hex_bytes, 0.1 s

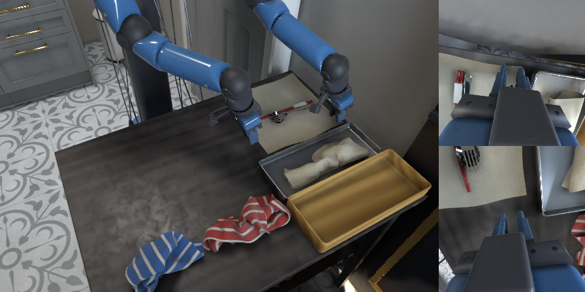R 87 727 666, 24 96 12, 45 0 -89, 24. L 377 767 791, 30 94 16, 46 0 -89, 22. Base. Camera 790, 0 76 65, 100 1 0

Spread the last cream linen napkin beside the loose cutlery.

8C982B8588058497E4BEF8067FD80F800800800C2E800800800
